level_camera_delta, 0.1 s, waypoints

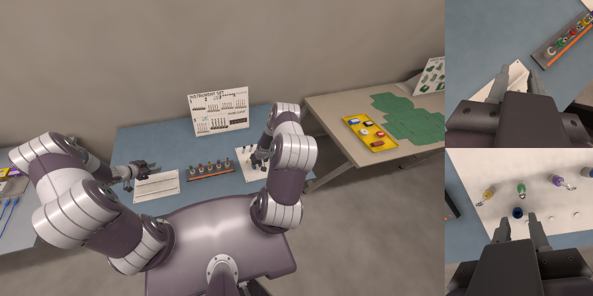R 213 843 414, 0 100 0, 97 0 23, 33. L -350 711 340, 41 74 54, 80 -1 -60, 34. Base. Camera 890, 0 84 54, 100 0 0

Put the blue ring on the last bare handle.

R499512500500501500500 L500500500500499500500 B501499500
